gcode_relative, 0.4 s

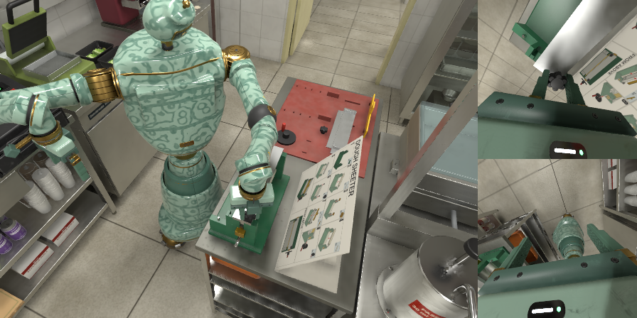R 357 -358 1141, 0 0 -100, -77 -64 0, 110. L 621 94 1056, -1 0 -100, 24 97 0, 32. Base. Camera 1009 -87 1780, -62 23 -75, 33 94 1

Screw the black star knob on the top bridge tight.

T2 G91 G1 X-0.3 Y0.1 Z-0.2 A0.0 B-0.1 C-45.5 S21.9
